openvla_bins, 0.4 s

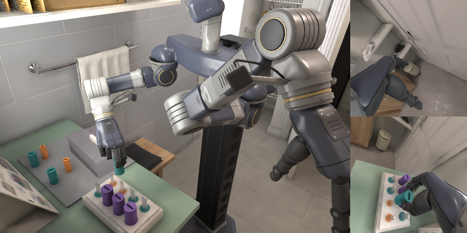R -184 139 812, -1 86 51, 43 46 -78, 23, tips 15 27 124, 24 66 125, 6 66 125, -10 43 56, -22 42 51. L 186 121 355, -2 86 52, -43 -48 77, 96, tips 15 12 123, 21 -106 124, 4 -106 125, -13 -107 122, -28 -104 102. Base. Camera 736, 3 -86 -51

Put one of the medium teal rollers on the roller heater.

159 158 114 129 97 109 23 128 127 128 128 129 129 128 129 128 128 128 128 128 128 128 128 128 128 128 128 128 255 128 128 128 128 128 128 128 128 128 128 128 128 128 128 128 128 128 128
